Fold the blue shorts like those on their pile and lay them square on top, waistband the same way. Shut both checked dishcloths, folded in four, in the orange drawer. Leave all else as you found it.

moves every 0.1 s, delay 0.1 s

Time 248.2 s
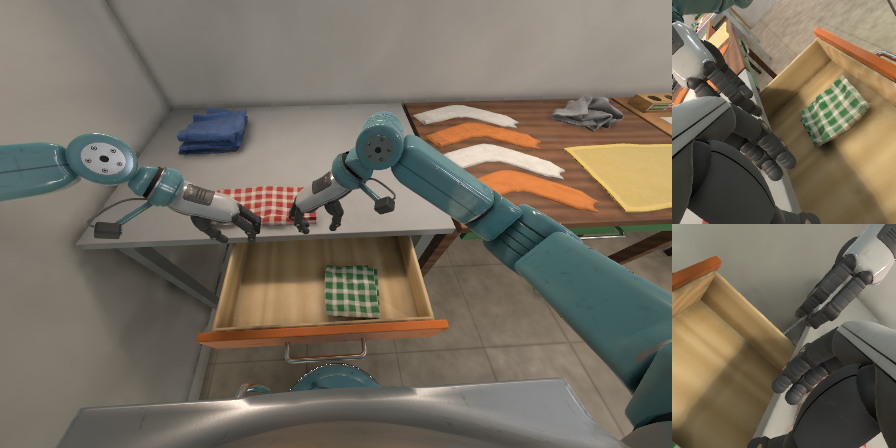C555 R488601320500600500400500495042t515518625i521575626m504575625e572578297 L445600317505600500400505492042t515481625i521425626m504425625e373533268 E497554

R496500507 L495499539500500502500
R494500506 L498500539e519499525
R492500507 L499501539500500501500
R489500507 L498501539500501502500
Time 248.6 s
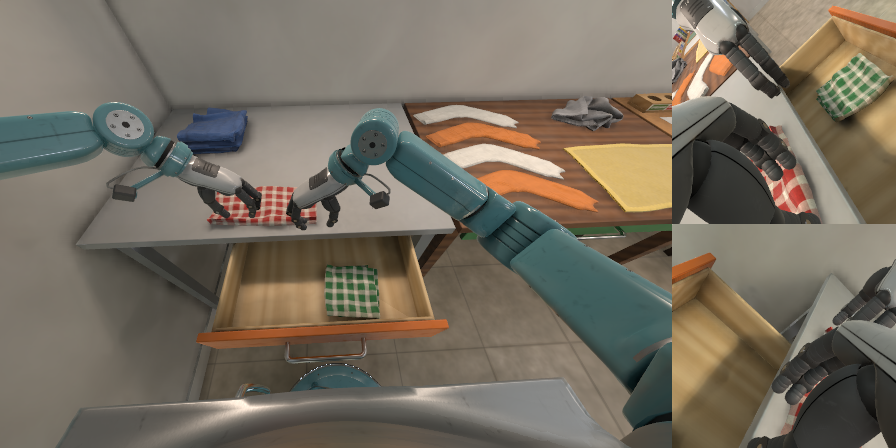C555 R486600323500600500400500495042t515518625i521575626m504575625e569577298 L443599333503600500400503492042t515481625i521425626m504425625e381533279 E497554

R486500508 L498502538
R483500509 L498502538501500502500
R476501511 L500504536501500502500
R469502513 L502504533500501501500e532507523
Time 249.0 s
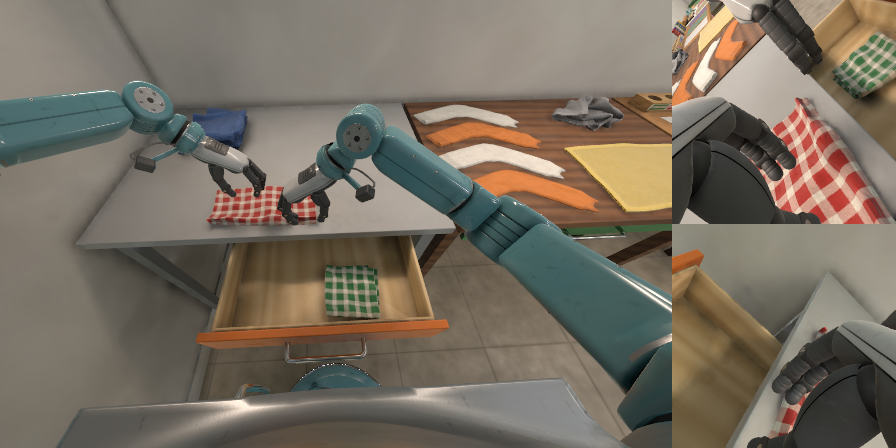C555 R480600326501600500400501495042t515518625i521575626m504575625e564575300 L442600347501600500400501494042t515481625i521425626m504425625e389536287 E497554

R465504512 L504505527
R465505511 L506506521501501501500
R464507510e466488501 L508507515
R464509509500500501500e468482502 L509509512
